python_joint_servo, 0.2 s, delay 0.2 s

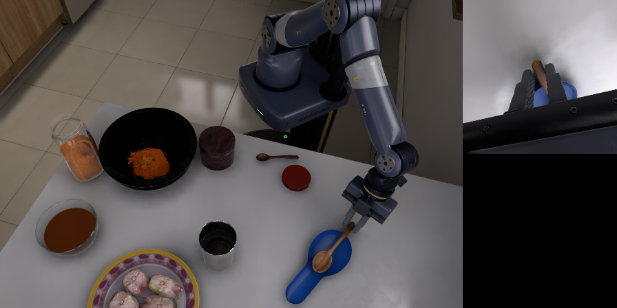R joints -82 52 67 -20 55 75, 199 567 30, 29 10 -95, -30 95 0, 19. Torso joints 530. Camera 680 793 909, -29 -51 -81, -88 48 2
arm.servo_j([-1.436, 0.909, 1.167, -0.347, 0.953, 1.316])
arm.gripper.move(0.019)
torso.move(0.530)

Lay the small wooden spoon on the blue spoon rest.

arm.servo_j([-1.437, 0.861, 1.160, -0.334, 1.007, 1.294])
arm.gripper.move(0.059)
